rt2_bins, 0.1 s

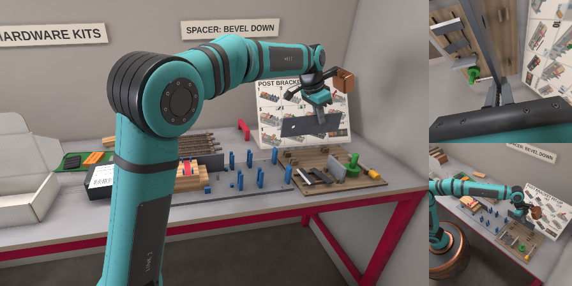R 854 -42 168, 32 -22 -92, 58 82 0, 6. Camera 40 -315 510, 62 62 -49, 70 -72 -2

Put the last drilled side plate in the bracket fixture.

0 114 134 138 128 128 127 255
